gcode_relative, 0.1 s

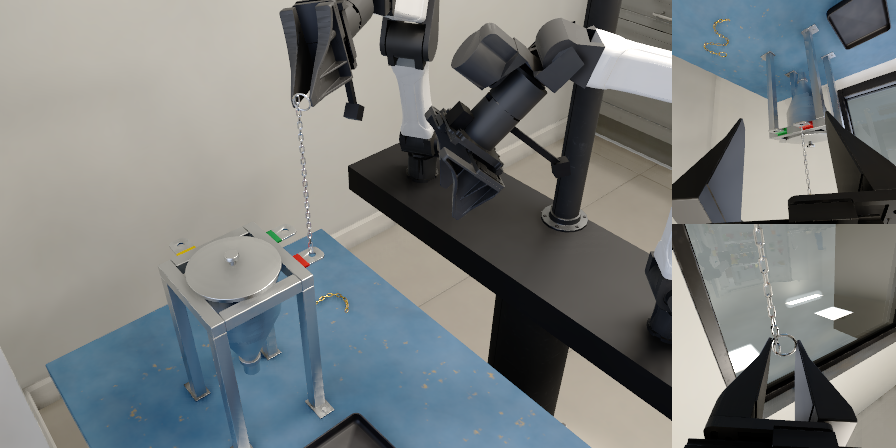R 526 -14 519, 86 51 -2, -49 84 22, 23. L 344 72 332, 56 -33 -76, 52 85 1, 75. Camera 949 652 930, -45 -65 -61, -80 60 -5

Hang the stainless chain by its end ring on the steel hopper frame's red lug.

T1 G91 G1 X-0.7 Y-0.2 Z-1.7 A0.0 B0.0 C0.0 S20.6
